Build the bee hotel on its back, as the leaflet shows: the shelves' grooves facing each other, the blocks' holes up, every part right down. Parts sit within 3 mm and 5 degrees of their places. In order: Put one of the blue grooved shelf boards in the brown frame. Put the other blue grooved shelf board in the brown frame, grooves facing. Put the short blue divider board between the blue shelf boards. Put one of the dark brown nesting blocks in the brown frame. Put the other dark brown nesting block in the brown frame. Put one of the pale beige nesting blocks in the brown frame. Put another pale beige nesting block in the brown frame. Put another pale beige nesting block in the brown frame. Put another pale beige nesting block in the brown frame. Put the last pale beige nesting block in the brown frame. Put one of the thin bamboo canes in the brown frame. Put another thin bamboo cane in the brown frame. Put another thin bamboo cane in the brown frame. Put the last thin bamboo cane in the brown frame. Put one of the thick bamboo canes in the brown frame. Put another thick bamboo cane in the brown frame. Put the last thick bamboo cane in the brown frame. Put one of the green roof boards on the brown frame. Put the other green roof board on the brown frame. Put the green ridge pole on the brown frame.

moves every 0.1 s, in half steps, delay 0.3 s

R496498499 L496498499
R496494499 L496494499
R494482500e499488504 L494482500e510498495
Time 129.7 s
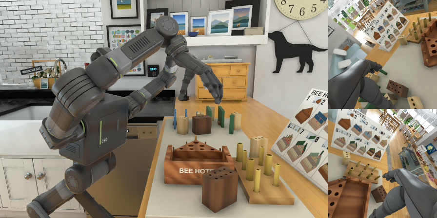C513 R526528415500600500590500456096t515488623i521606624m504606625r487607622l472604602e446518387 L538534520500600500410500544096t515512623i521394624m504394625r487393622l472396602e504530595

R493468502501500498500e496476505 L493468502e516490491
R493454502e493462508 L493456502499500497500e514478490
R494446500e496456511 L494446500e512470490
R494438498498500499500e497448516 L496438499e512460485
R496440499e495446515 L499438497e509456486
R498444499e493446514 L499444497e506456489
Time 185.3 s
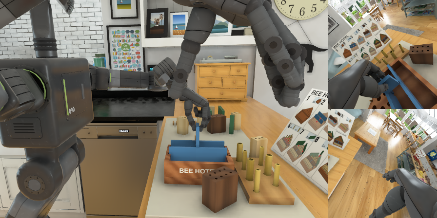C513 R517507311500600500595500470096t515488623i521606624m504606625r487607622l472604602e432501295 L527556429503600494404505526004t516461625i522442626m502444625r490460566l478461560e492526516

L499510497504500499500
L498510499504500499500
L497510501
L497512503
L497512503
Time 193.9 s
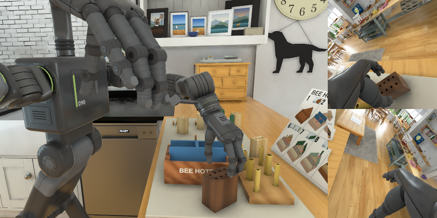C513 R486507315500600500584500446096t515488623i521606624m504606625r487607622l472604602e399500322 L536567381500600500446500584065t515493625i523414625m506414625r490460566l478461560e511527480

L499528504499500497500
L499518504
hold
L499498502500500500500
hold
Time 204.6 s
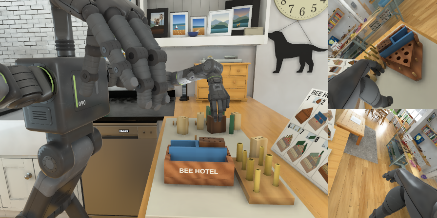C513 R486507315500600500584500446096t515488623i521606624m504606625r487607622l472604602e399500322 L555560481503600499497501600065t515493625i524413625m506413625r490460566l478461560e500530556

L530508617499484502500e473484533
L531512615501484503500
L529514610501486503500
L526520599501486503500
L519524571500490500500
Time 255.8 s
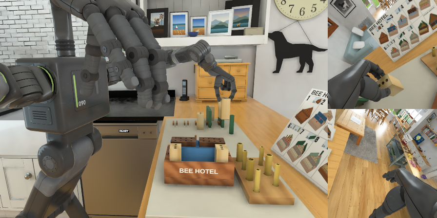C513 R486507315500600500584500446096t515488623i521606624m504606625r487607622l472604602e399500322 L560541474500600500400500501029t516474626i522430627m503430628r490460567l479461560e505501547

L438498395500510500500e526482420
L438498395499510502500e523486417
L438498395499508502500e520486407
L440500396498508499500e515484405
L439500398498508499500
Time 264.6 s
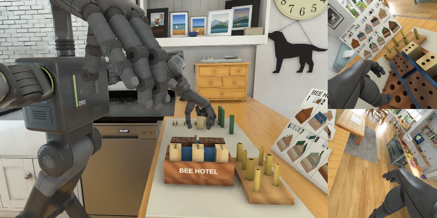C513 R486507315500600500584500446096t515488623i521606624m504606625r487607622l472604602e399500322 L533560451502600502401502517052t515487625i524420626m506420626r490460567l479461560e511503536

L521498626
L521498624
L522500623
L521500624500502500500
L523500625
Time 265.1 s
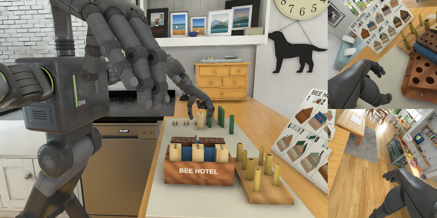C513 R486507315500600500584500446096t515488623i521606624m504606625r487607622l472604602e399500322 L538560481501600502402501518052t515487625i524420626m507420626r490460567l479461560e494508565

L521502624497502501500
L521506624
L522510623
L522512623
L522514618
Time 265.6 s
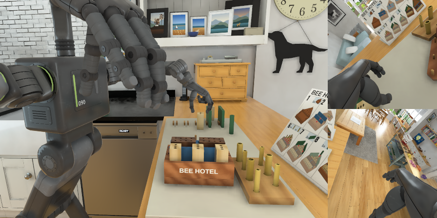C513 R486507315500600500584500446096t515488623i521606624m504606625r487607622l472604602e399500322 L543560511500600501402500519052t515487625i524420626m507420626r490460567l479461560e471514581

L519516607500502500500e452516517
Re504504499 L515520577e469514510
L508522548
L504514518
L501510504
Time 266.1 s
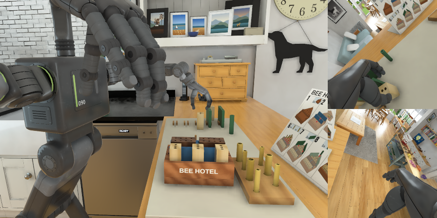C513 R486507316500600500584500446096t515488623i521606624m504606625r487607622l472604602e399501322 L548564539500600500402500520052t515487625i524420626m507420626r490460567l479461560e458518586

hold
hold
hold
hold
hold
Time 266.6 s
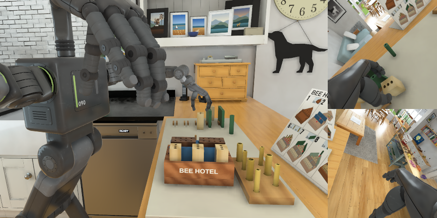C513 R486507316500600500584500446096t515488623i521606624m504606625r487607622l472604602e399500322 L549567543500600500402500520052t515487625i524420626m507420626r490460567l479461560e457518587

L501498496
hold
L501498496
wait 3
L500510500
L498522499500498500500
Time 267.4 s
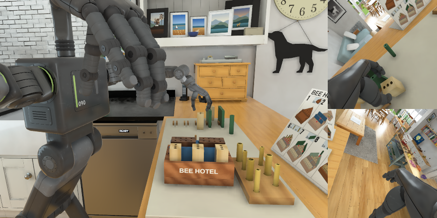C513 R486507316500600500584500446096t515488623i521606624m504606625r487607622l472604602e399500322 L549567542500600500402500520052t515487625i524420626m507420626r490460567l479461560e458518587

L498530499
L498528499
L500518500
hold
hold
hold
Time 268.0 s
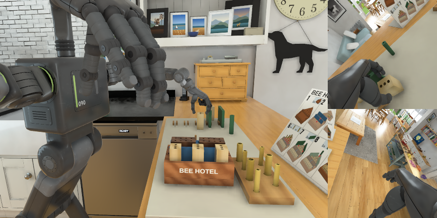C513 R486507316500600500584500446096t515488623i521606624m504606625r487607622l472604602e399500322 L549572542500600500402500519052t515487625i524420626m507420626r490460567l479461560e458518587

Lt502483500i497513500m497513500
Lt502482500i498512501m497512501
Li498512500m498513500
Lt501491499i499510499m500512498
Lt501485497i499515497m500515496
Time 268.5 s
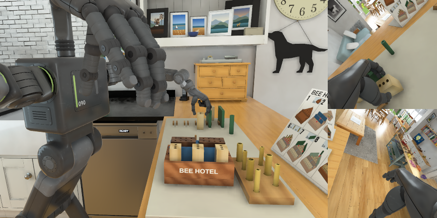C513 R486507316500600500584500446096t515488623i521606624m504606625r487607622l472604602e399500322 L549573542500600500402500519032t516476625i522428626m504429626r490460567l479461560e458518587

Lt502478494
Lt501474494
Lt501470492m501510497
Lt500467491i500512497
Lt500465489
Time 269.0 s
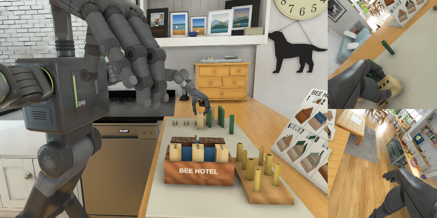C513 R486507316500600500584500446096t515488623i521606624m504606625r487607622l472604602e399500322 L549573542500600500402500519029t518477626i521432626m503434627r490460567l479461560e458518587

hold
hold
L501482498
L499460496
L498430482
L492410463
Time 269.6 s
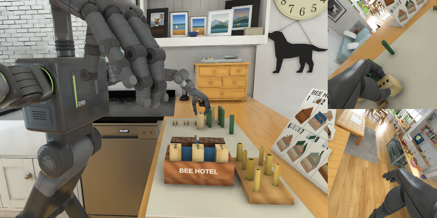C513 R486507316500600500584500446096t515488623i521606624m504606625r487607622l472604602e399501322 L549572542500600500402500519029t517475626i521430627m503431628r490460567l479461560e458518587

L484408437
L478418418501500498500
L474430401499500497500
L474438395
L471448390e563474472
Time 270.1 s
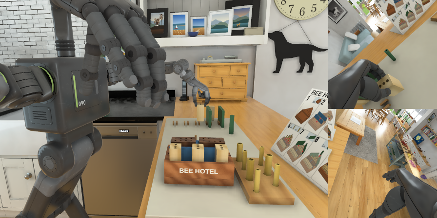C513 R486507316500600500584500446096t515488623i521606624m504606625r487607622l472604602e399500322 L546554532501600500402501519029t517474626i521430627m503431628r490460567l479461560e461516585

L470458387501500498500e568466465
L469470385e572460458
L470480383499500497500
L468488382
L468494382
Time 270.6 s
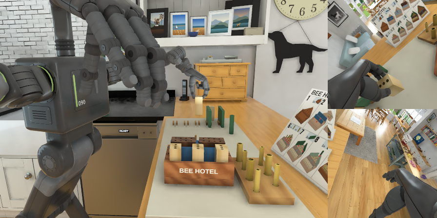C513 R486507316500600500584500446096t515488623i521606624m504606625r487607622l472604602e399500322 L540543508502600500402502519029t517474626i521430627m503431628r490460567l479461560e476509578

L468498382501500498500
L468500380499498497500e581458404
L466498380e576456395
L468498382499500497500e568462386
L466498382e561466377
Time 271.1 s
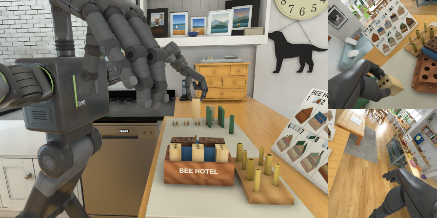C513 R486507315500600500584500446096t515488623i521606624m504606625r487607622l472604602e399500322 L533541480504600500402504519029t517474626i521430627m503431628r490460567l479461560e496500560

L468500382499500497500e551470369
L467498384499500497500
L466498386499500497500
L465498384499500497500
L467500384e510486365
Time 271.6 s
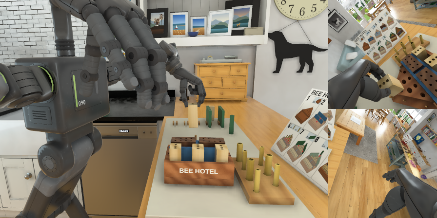C513 R486507315500600500584500446096t515488623i521606624m504606625r487607622l472604602e399500322 L525541450506600500402506518029t517474626i521430627m503431628r490460567l479461560e510492531

L469500391499498497500e500488375
L471500403e491488388
L476500424499500497500e489496411
L484500450
L492500476
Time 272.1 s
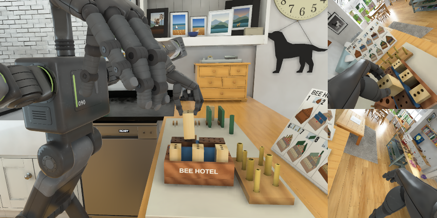C513 R486507315500600500584500446096t515488623i521606624m504606625r487607622l472604602e399500322 L518541422508600500402507517029t517474626i521430627m503431628r490460567l479461560e513489500

hold
hold
hold
hold
hold
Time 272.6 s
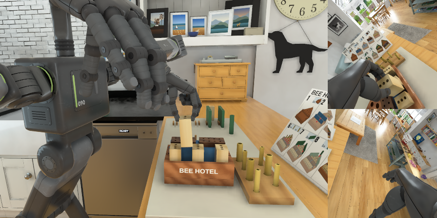C513 R486507315500600500584500446096t515488623i521606624m504606625r487607622l472604602e399500322 L515542412508600499402508517029t517474626i521430627m503431628r490460567l479461560e511489493

hold
hold
L497496508
hold
hold
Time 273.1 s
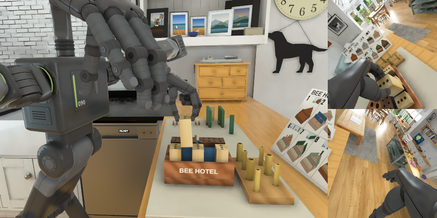C513 R486507315500600500584500446096t515488623i521606624m504606625r487607622l472604602e399500322 L515542412508600499402508517029t517474626i521430627m503431628r490460567l479461560e511489493

hold
hold
L497500503501498496500
L497502503504498495500
L497504503504498495500
L497506501
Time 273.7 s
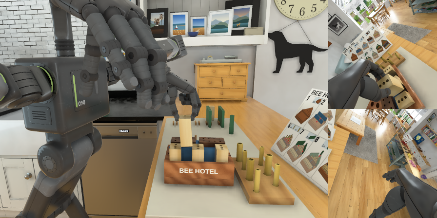C513 R486507315500600500584500446096t515488623i521606624m504606625r487607622l472604602e399500322 L515542413509600500402509517029t517474626i521430627m503431628r490460567l479461560e511489493

L499508502
L499510504
L499508504
L497506503
L497502503499500502500
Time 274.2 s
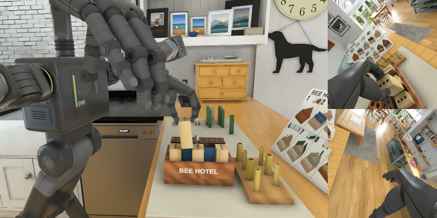C513 R486507315500600500584500446096t515488623i521606624m504606625r487607622l472604602e399500322 L515544413511599502402511516029t517474626i521430627m503431628r490460567l479461560e511490491

L499504502501500504500
L506508502501500509500
L508512503500500511500
L497498503499500497500
hold
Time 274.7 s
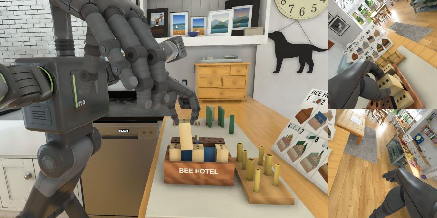C513 R486507315500600500584500446096t515488623i521606624m504606625r487607622l472604602e399500322 L515545413508600502402508516029t517474626i521430627m503431628r490460567l479461560e512491491

hold
hold
hold
hold
L499486504
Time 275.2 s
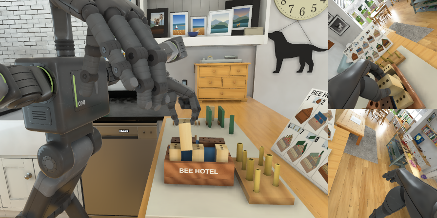C513 R486507315500600500584500446096t515488623i521606624m504606625r487607622l472604602e399500322 L515545413510599501402510516029t517474626i521430627m503430628r490460567l479461560e512491491

L499478502503500499500
hold
L499490502
hold
L499496504
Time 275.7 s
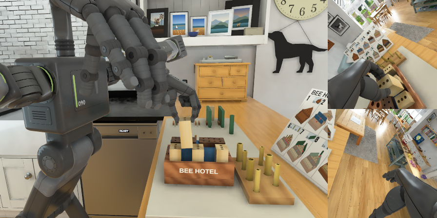C513 R486507315500600500584500446096t515488623i521606624m504606625r487607622l472604602e399500322 L515543413510599502402510516029t517474626i521430627m503430628r490460567l479461560e511489491

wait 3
L497500503498500499500
L497502503
L499504504
L501504504
L499506504
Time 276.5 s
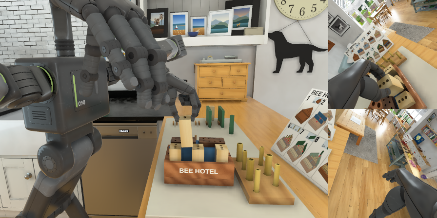C513 R486507315500600500584500446096t515488623i521606624m504606625r487607622l472604602e399500322 L515543413511599502402510516029t517474626i521430627m503430628r490460567l479461560e511489491

L499508504
L497508503
L497504503
L499504504499500504500
L503506503499500508500
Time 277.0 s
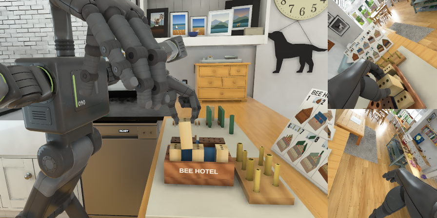C513 R486507315500600500584500446096t515488623i521606624m504606625r487607622l472604602e399500322 L515545413511599502402510516029t517474626i521430627m503430628r490460567l479461560e512491491

L508506503501498509500
L508506501501500509500
L506508500501500509500
L506510502499500508500
L501510503
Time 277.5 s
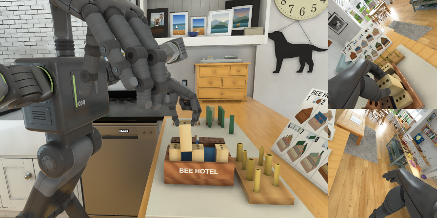C513 R486507315500600500584500446096t515488623i521606624m504606625r487607622l472604602e399500322 L516546413506600502401506516029t517474626i521430627m503430628r490460567l479461560e512492492

L499510502
L499510504
L498510506
L500510506
L500510506
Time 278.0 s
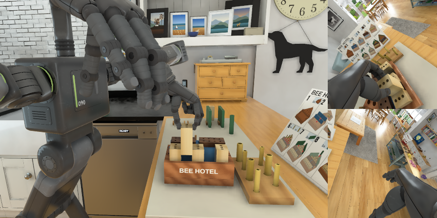C513 R486507315500600500584500446096t515488623i521606624m504606625r487607622l472604602e399500322 L517549413502600502401501516029t517474626i521430627m503430628r490460567l479461560e513495492

L498510506
L499510504
L499510504
L499510502e498498493
L499510504
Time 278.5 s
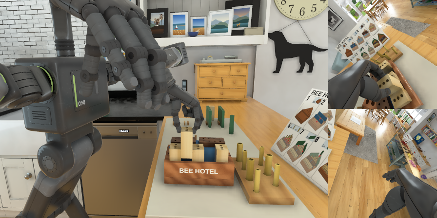C513 R486507315500600500584500446096t515488623i521606624m504606625r487607622l472604602e399500322 L516552413502600502401501516029t517474626i521430627m503430628r490460567l479461560e514496493

L499510502
L499510504
L497510501
L497510501
L497512501
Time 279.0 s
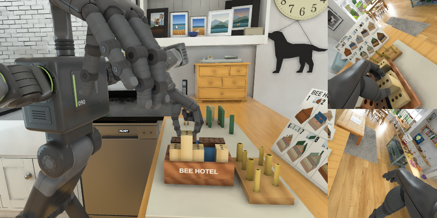C513 R486507315500600500584500446096t515488623i521606624m504606625r487607622l472604602e399500322 L517556413502600502401501516029t517474626i521430627m503430628r490460567l479461560e514497492

L499510502
L499510502
L499510504
L499510504
L499510504
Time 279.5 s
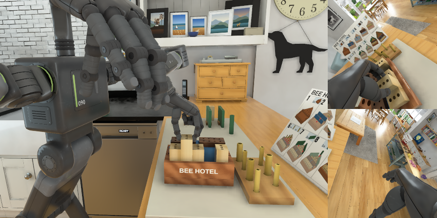C513 R486507315500600500584500446096t515488623i521606624m504606625r487607622l472604602e399500322 L517559413502600502401501516029t517474626i521430627m503430628r490460567l479461560e514499492

L499510502
L499510502
L499508504
L499504504
hold
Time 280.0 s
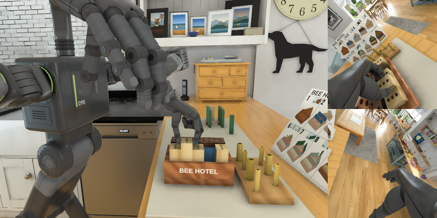C513 R486507315500600500584500446096t515488623i521606624m504606625r487607622l472604602e399500322 L517562413502600502401501516029t517474626i521430627m503430628r490460567l479461560e514501491

hold
Lt497495498i500513497m501512496
Lt499498499i500505499m500505499
L497496501t500499500i500499500m500499500
Lt501498500i500496500
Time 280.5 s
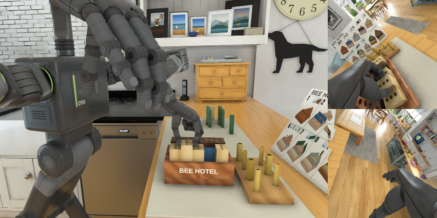C513 R486507315500600500584500446096t515488623i521606624m504606625r487607622l472604602e399500322 L517563413502600502401501516030t517475626i522430627m504431628r490460567l479461560e514501491

L497496503t500499500i500496500m500496500
Lt500501500i499497500m500497500
Lt500503500i499496500m500496500
L499494502t499507499i501494499m501494498
L499480504t499510499i502491499m502491498
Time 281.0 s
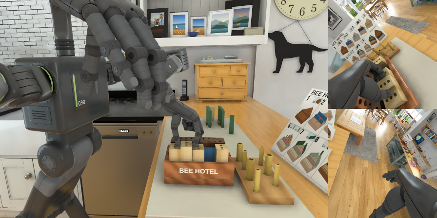C513 R486507315500600500584500446096t515488623i521606624m504606625r487607622l472604602e399500322 L516563413502600502401502516036t517478626i521427627m503427628r490460567l479461560e514501491

L500466511500498500500i502495499m502494498
L512470545500488500500t499504499
L525486583500478500500m501500499e505488557
L535496610500470500500i501501500e507492581
L538498620500468500500t500499500e504494591
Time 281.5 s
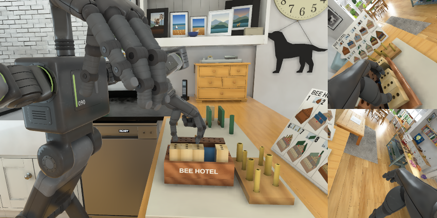C513 R486507315500600500584500446096t515488623i521606624m504606625r487607622l472604602e399500322 L517558416502600502401502513053t516487625i523419626m506419626r490460567l479461560e514499494

L537498622499466502500e500500596
L535498621499466502500e494502594
L535498621500466500500e489504596
L534498618502468501500e484506592
L536500619502468501500e479508594
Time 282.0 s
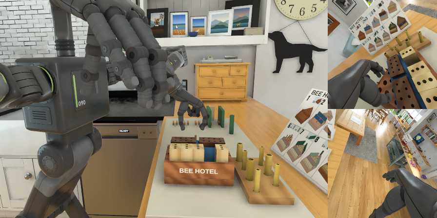C513 R486507315500600500584500446096t515488623i521606624m504606625r487607622l472604602e399500322 L527558446501600501401501484052t515486625i524420626m506419625r490460567l479461560e515498516

L537498622500466500500e473510592
L537498622500466500500e468510589
L535498621500466500500e463508585
L535500621500468500500
L536498619500468500500
